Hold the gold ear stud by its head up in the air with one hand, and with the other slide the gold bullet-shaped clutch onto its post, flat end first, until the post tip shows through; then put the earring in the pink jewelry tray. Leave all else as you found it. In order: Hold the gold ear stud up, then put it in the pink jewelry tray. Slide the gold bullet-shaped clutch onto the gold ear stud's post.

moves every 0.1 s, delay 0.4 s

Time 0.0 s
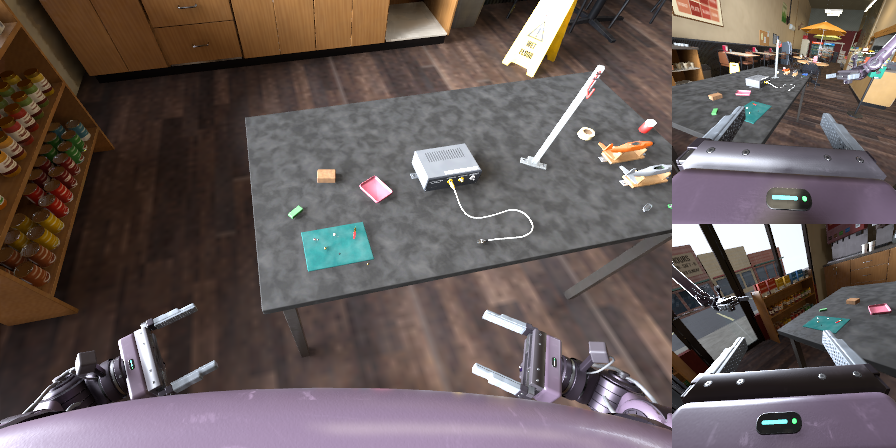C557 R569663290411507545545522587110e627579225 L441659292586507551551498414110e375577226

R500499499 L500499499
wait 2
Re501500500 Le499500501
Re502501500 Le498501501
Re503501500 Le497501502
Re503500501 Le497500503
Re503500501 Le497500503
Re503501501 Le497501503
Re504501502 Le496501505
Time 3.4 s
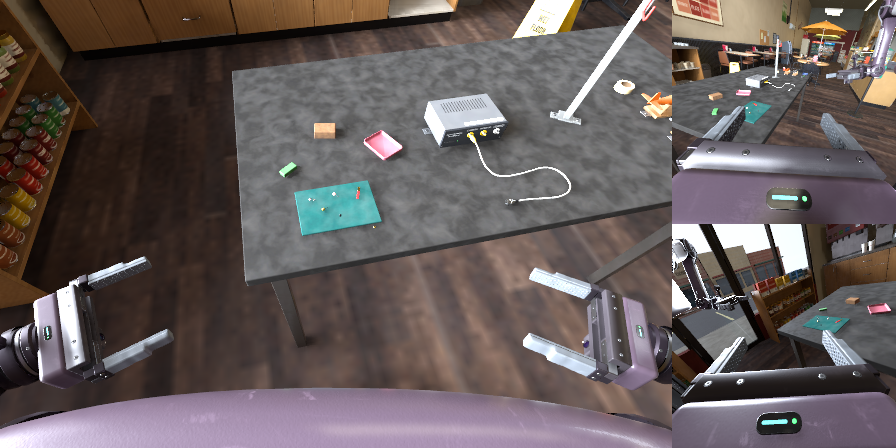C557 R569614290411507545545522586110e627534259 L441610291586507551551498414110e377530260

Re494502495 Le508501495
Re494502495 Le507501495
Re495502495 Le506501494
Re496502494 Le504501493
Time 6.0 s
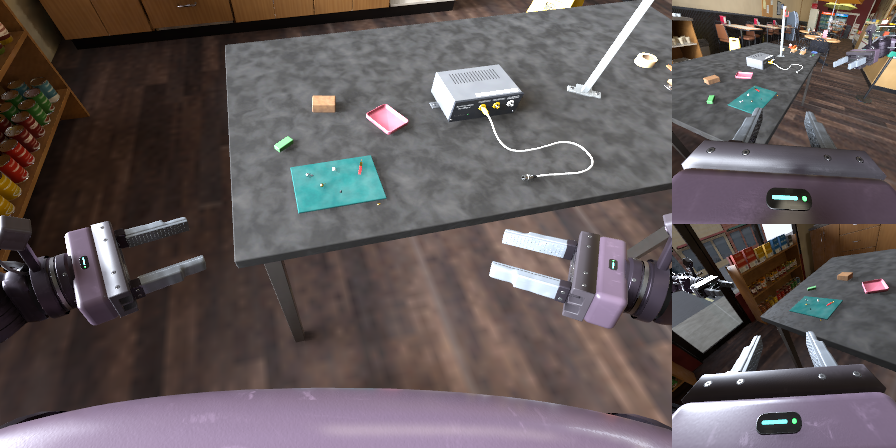C557 R554603305419533548556522580060e615507254 L456600308582526551553497415060e386509255

R473520532493508485500 L531523533493497511500e515511539
R472520532493508485500e476503547 L531523533493497511500e515515538
R471519531493508486500e474507548 L530522533494497511500e517518537
R472518530494508486500e471511547 L529521531494497510500e521518537
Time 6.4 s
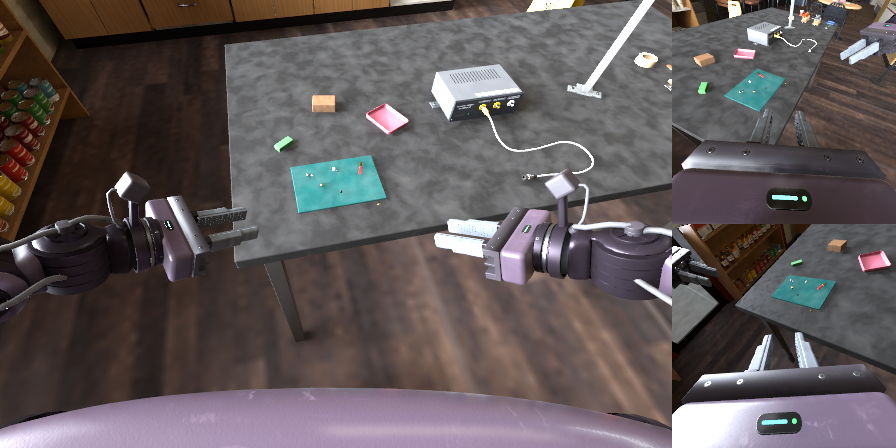C557 R541613319432555549567518572025e615509257 L470611322575544549556497417025e386514264

R475515526496507488500e470513541 L527518527494497509500e522517533
R479512521497506490500e474515534 L523515523495498507500e521516528
R485508514497504493500e484517524 L517510516497498505500e520510521
R491505509498503495500e493517516 L512507509498499504500e517504515
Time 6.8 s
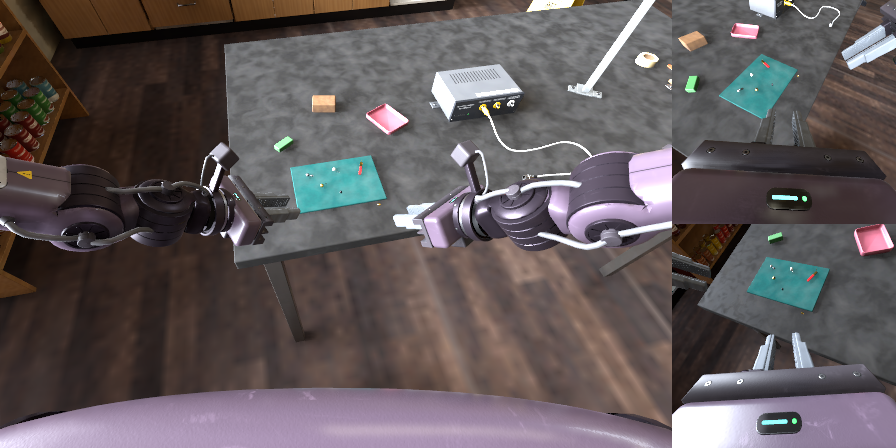C557 R529622333453573549578509562024e607512275 L484621337564561547560499420024e393521280

R496502504e498512508 L507503504e510502509
Le505501504
hold
hold
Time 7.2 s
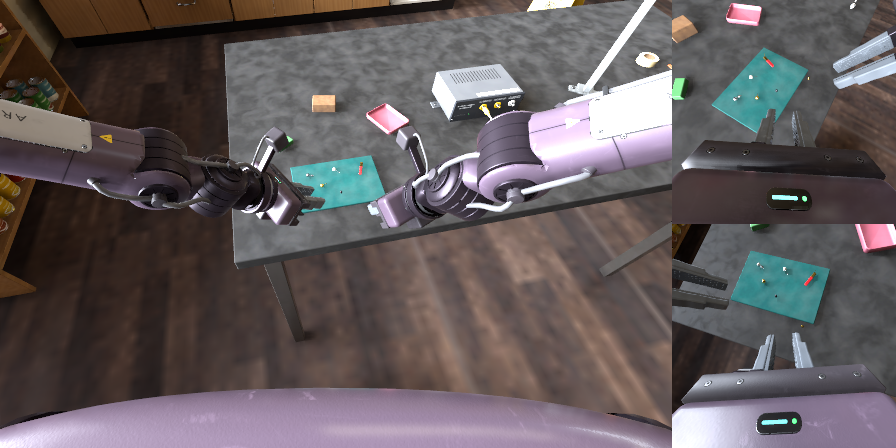C557 R521627342467581548583501556024e597518289 L493627346556570544562500422024e402526291

hold
hold
hold
R500500498
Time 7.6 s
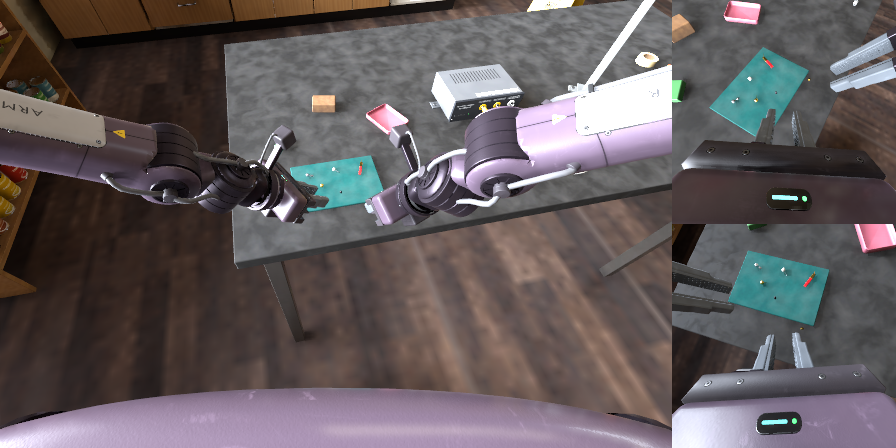C557 R520628343468582548584500555024e596521292 L494628347556571544562500422024e404527294

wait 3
R510496496500500498500e511503494 L492494496
R521492492499499496500e522505486 L483489493500500501500
R532488488498498495500e527500477 L476483490500500502500
R539486486498497494500 L470479488500501503500
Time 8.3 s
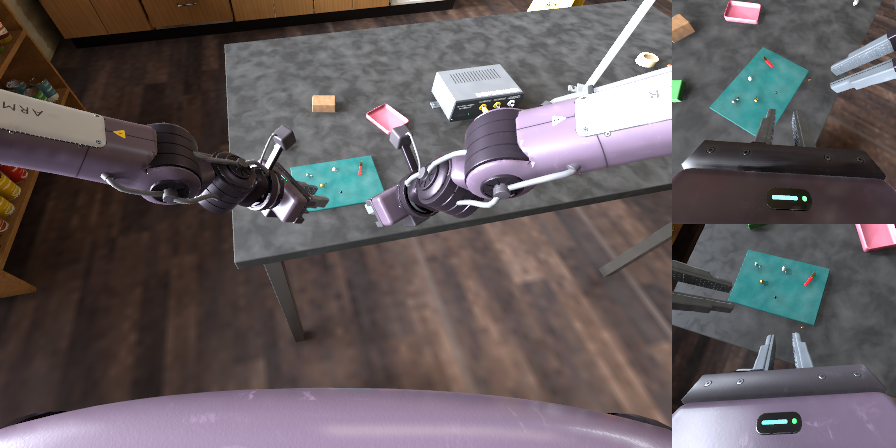C557 R520628343468582548584500555024e596521292 L494628347556571544562500422024e404527294

R543485486498497494500 L467477486
R544484485498497494500 L466476485501501501500
R544484485498497495500 L465477485501501501500
R544484484499498496500 L465477484501500501500
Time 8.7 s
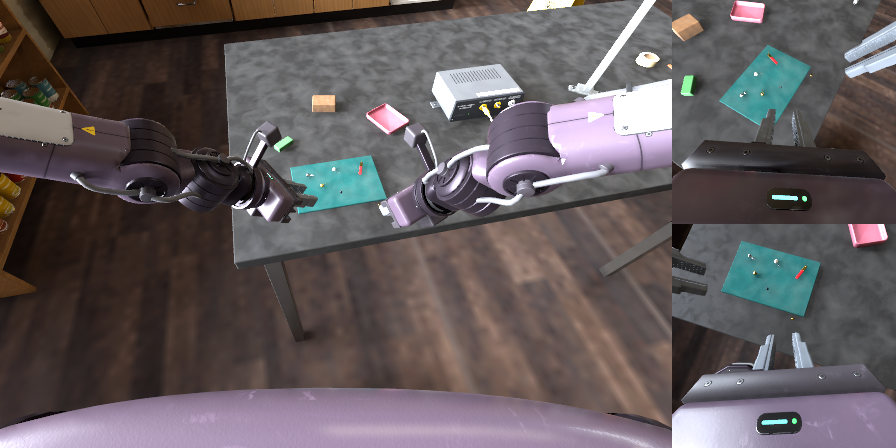C557 R529625340472584546583497556024e605521285 L487624345555571544562501422024e398523287

R544484483500498497500 L466477484502500500500
R541485484e528539450 L469479484502499499500e470534446
R530488487500499500500 L478485486502499498500e475543455
R519492490501500502500 L489492489502500497500e487530472
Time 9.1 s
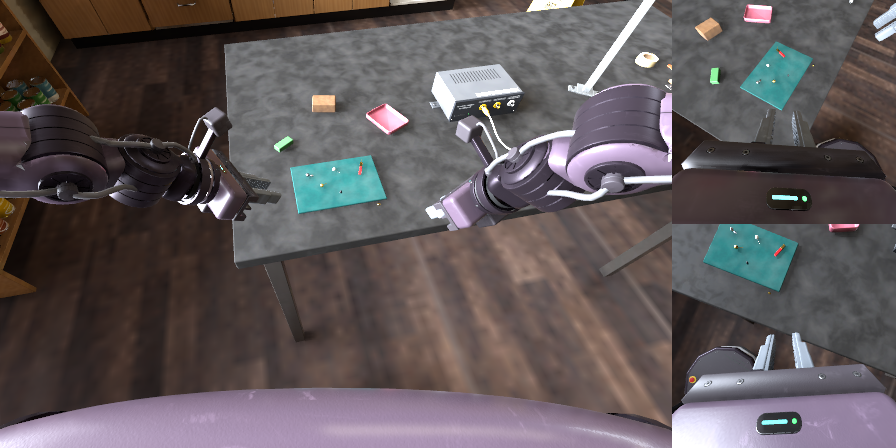C557 R548618334477587542579492561024e618520267 L472613339554572544561503421024e385520269

R515494493501501502500 L492495492502500497500e498499481
R512495494501500502500e499570487 L492495493502500497500e504481484
R509496493502500503500e494556489 L493495494503499497500e503484486
R507498494501501503500 L497497495e500494491
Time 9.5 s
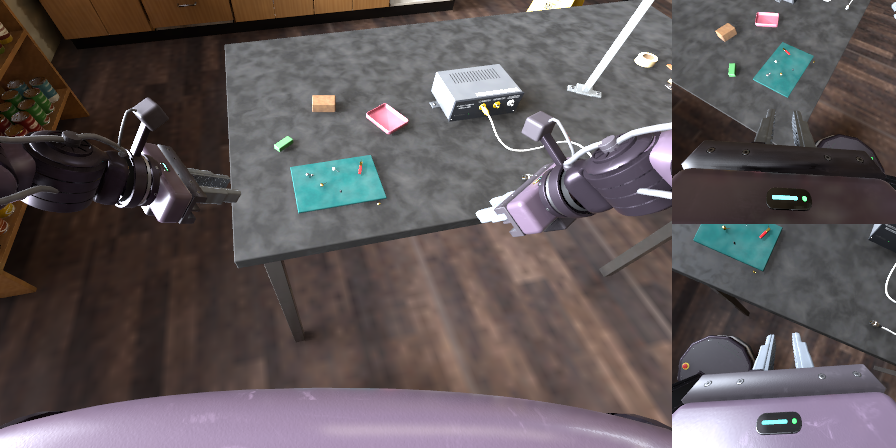C557 R564612328477588542577490563024e630537246 L459604333555569547562505421024e373534247

L498499497501499499500
hold
hold
hold
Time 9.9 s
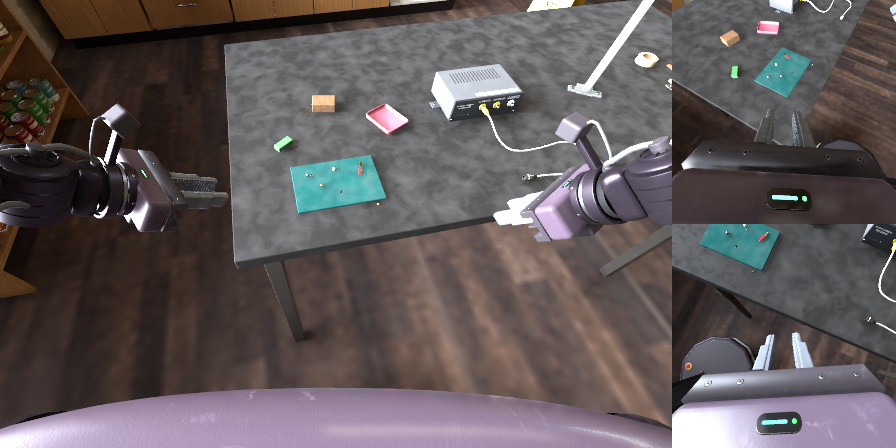C557 R568610325472585545578493563024e631568237 L456603330558565550562504422024e373531239

hold
L500499498
R500498498 L500498497
hold
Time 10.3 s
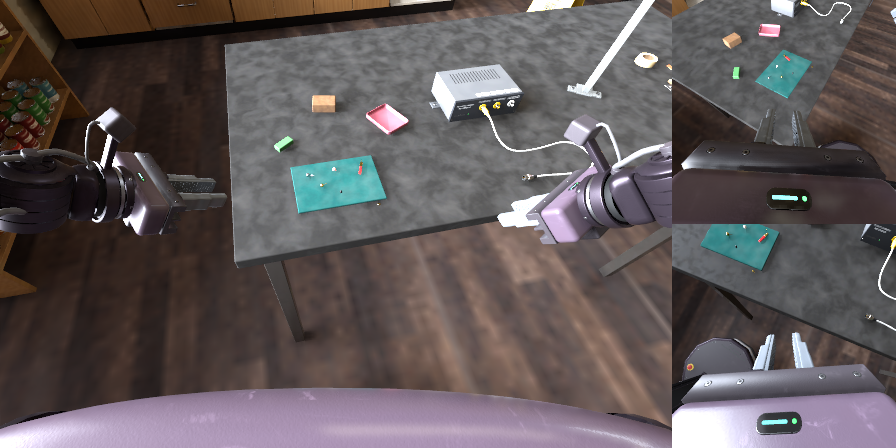C557 R569610325471585545578494562024e630570237 L456603330558564551563504422024e373530238

hold
hold
R497500498502501504492e497512492 L501501498501500498492
R491501499504502508500 L504502499503499495500
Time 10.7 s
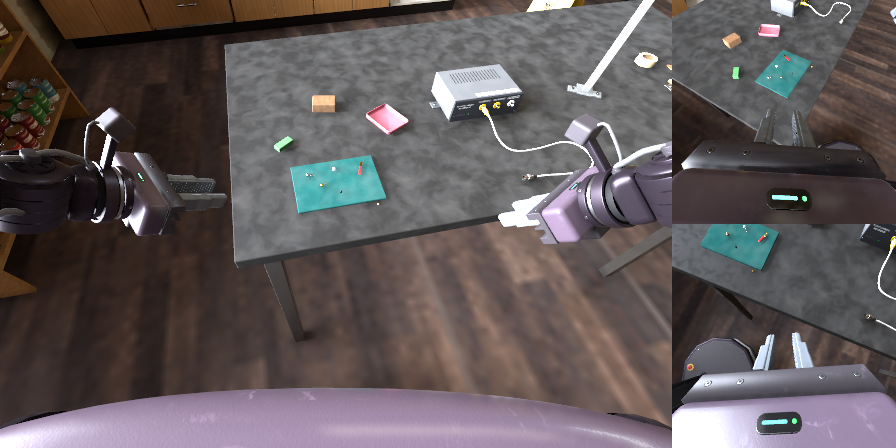C557 R569609324472585545578493562024e630570237 L456602329558564551563504422024e373530238

R478507503505503511500 L510506501504499493500
R466512509505504512500 L516510505505499493500
R461515513503504509500e498506511 L519513510504498493500
R462517516501503506500e495512524 L520514513503499494500
R465518518500503502500e484532534 L520514514503499495500
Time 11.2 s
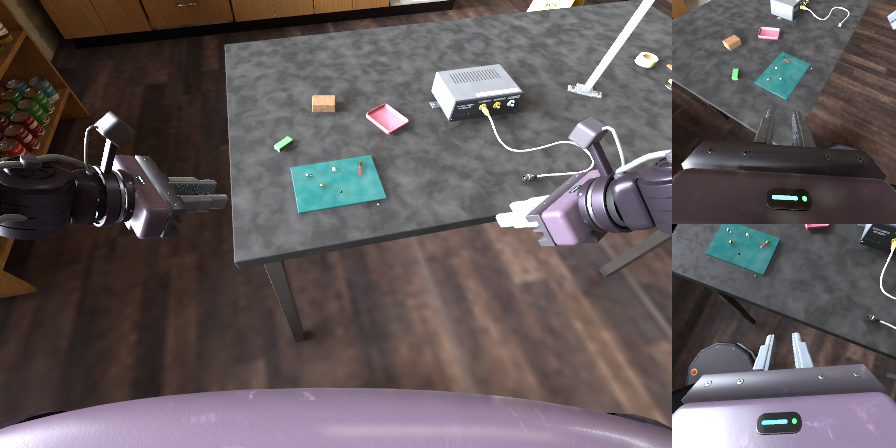C557 R567610324467582547579497561024e629576234 L457603329560561552564504423024e373530237

R466519518499502498500e475539542 L520513514503499496500
R467519519497501496500e473529549 L520513515502500497500
R470519520493502494500e470517559 L521515518501500497500
R474518519489504492500e469504565 L522515520501500498500
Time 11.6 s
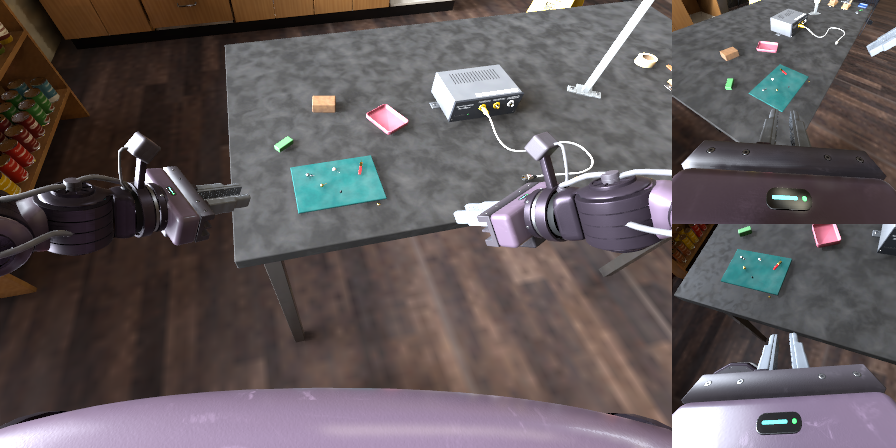C557 R552616330459575553582505556016e626582238 L465608334565551556565501424016e370552241

R481512515488505492500e474487560 L521514520501500499500
R487507511487505494500e484468553 L519513519501500499500
R491505508486506495500e488455549 L519512519
R493505508486507494500e485452545 L519512521
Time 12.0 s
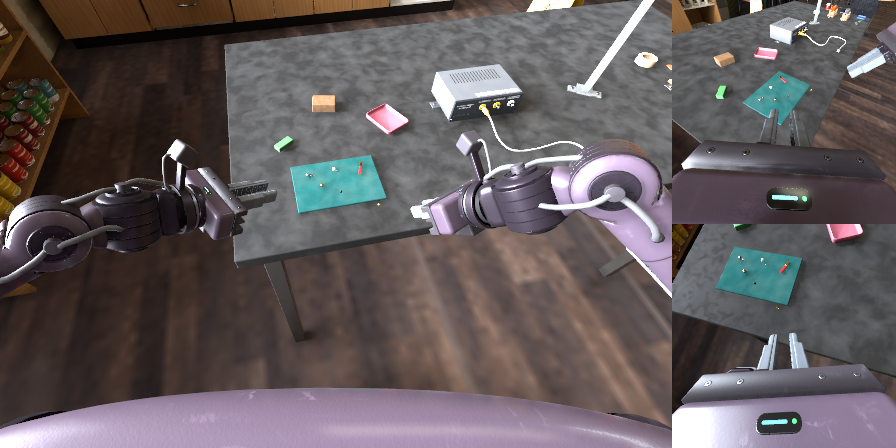C557 R537625339465580549584504553016e615595260 L474615341567545559566500425016e376580246

R493505509486508493500e478453541 L519513522
R492505509485508493500e472454537 L518513523
R492504508486508493500e465459533 L516512521499500501500
R492504508487508493500e461466528 L514511518
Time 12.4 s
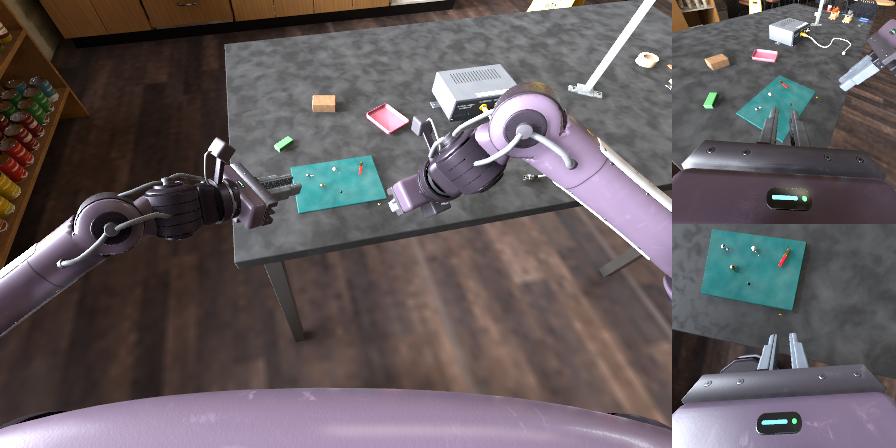C557 R530630345477591534589505545016e607583284 L483621350568544559566500424016e385594253

R494505507488508494500e463473521 L510511514
R495505505491506495500e466481517 L507512509
R496508503495504496500e474489511 L503510504
R498511501497502498500e483494506 L501508500
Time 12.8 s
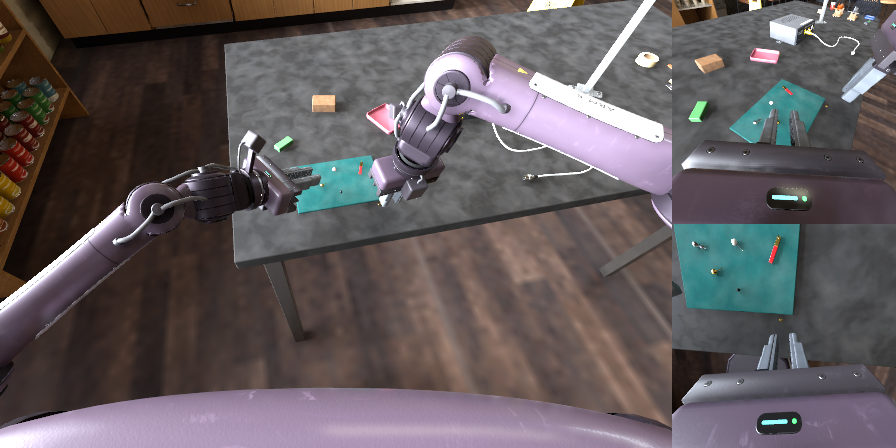C557 R527633349490598515594504533016e595563300 L492628361568545558565500424016e395602262

R500509499e492497503 L501505499
Re497500502 L501503499500500501500
R501500499 L500500499
hold
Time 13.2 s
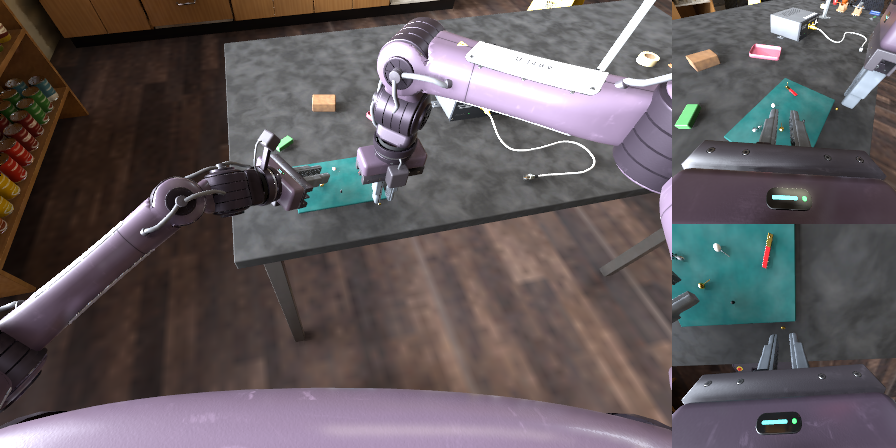C557 R525636352500600501597500523016e581553306 L495633365568545558565500424016e400604266

hold
hold
L500505499500499500500
L501511500500498500500
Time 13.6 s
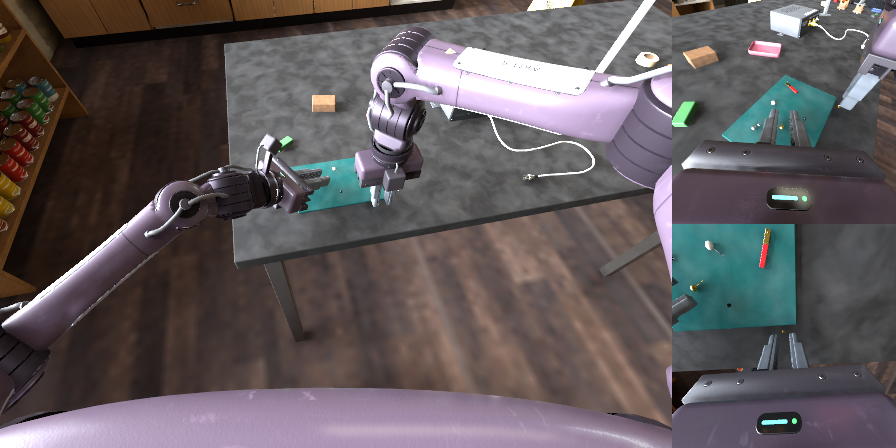C557 R524638352500600500597500522016e580553307 L495634365567545558565500424016e401605266

L501510500500498500500
L500506500500498500500
L500505499
L501504499
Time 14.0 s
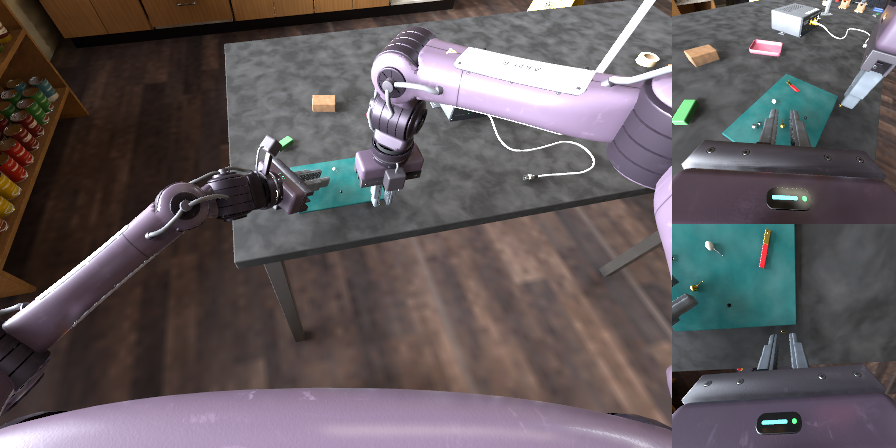C557 R524638352500600500597500523016e580553307 L495636366567546559566500425016e401605265

hold
hold
hold
L501500499500500500494
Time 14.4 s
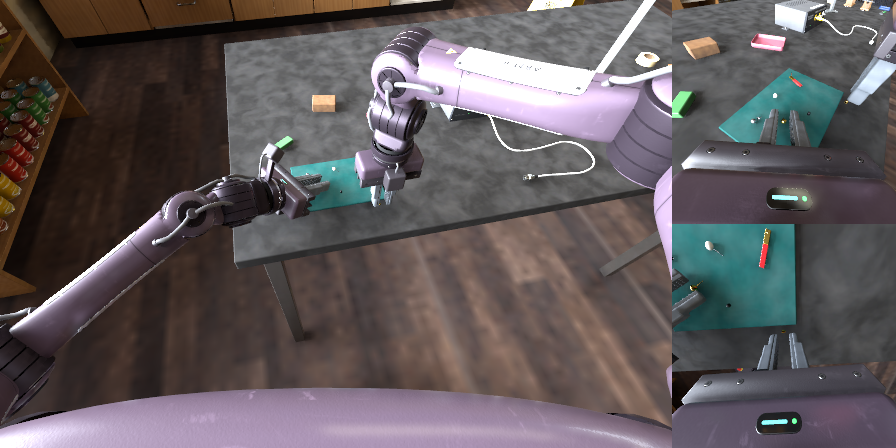C557 R524638352500600500597500523016e580553307 L495639366565546560568500426016e402606264

hold
L501500499500500500494
hold
L501500499500500500496
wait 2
L501500499500500500497
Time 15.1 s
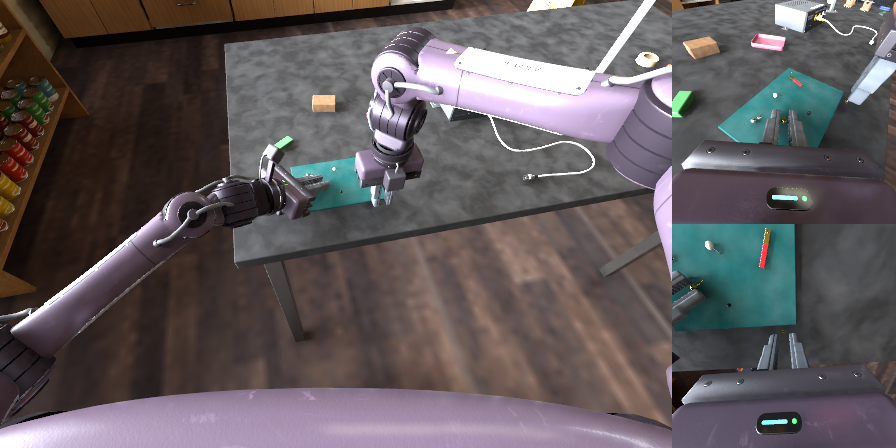C557 R525638352500600500597500523016e580553307 L495639366566545560568500427010e402606264

L501500499500500500497
hold
hold
hold
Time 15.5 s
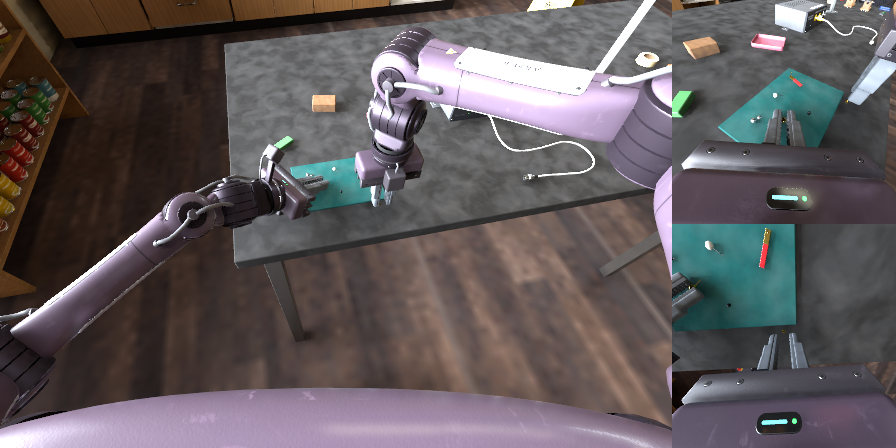C557 R524638352500600500597500523016e580553307 L495639366566545561568500427007e402606264

L501488499
L500478498499500500500
L498476498495500498500
L497481497491500495500
L497486495487499493500
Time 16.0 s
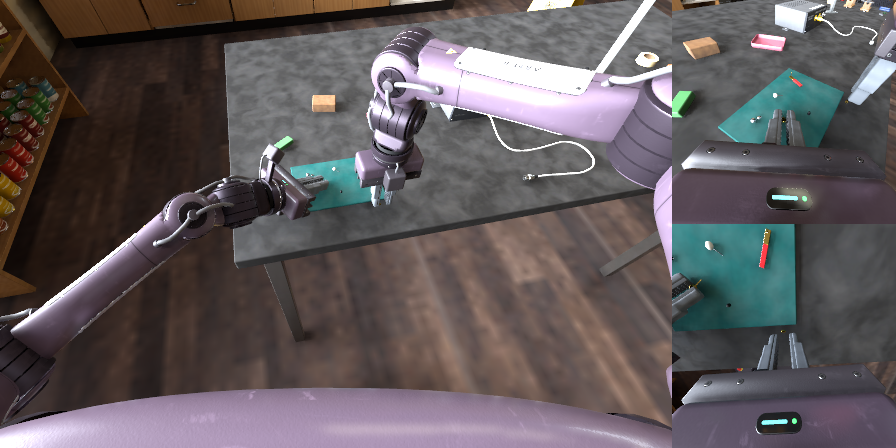C557 R524638352500600500597500523016e580553307 L495639366566545560568500427006e402606264

L496489495485498493500
L496491494484499493500
L496491494484499493500
L496492494483498493500
